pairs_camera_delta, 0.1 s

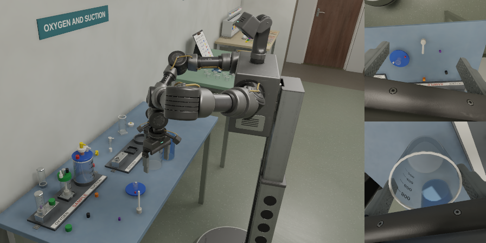R -154 136 1748, -5 89 46, -76 -34 56, 95. L -103 166 1295, -6 89 46, -60 34 -72, 110. Base. Camera 1052, 6 -89 -46

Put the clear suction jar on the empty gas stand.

R: position x=+0 y=-3 z=-1 rotation rx=-0.1 ry=+0.0 rz=+0.1 grip=-3 | L: position x=+0 y=+0 z=+0 | base forward=+0 left=+0 turn_left=+0.0
